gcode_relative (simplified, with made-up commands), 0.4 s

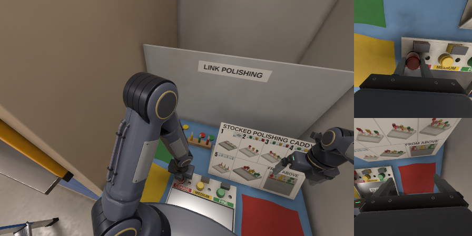R 384 -316 253, 1 0 -100, 0 -100 0, 110. L 315 96 68, 0 0 -100, -1 -100 0, 37. Base. Camera 48 25 787, 65 22 -73, 32 -95 0

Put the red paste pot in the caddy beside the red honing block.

T2 G91 G1 X0.0 Y0.1 Z-8.7 A0.0 B0.0 C0.0 S27.2
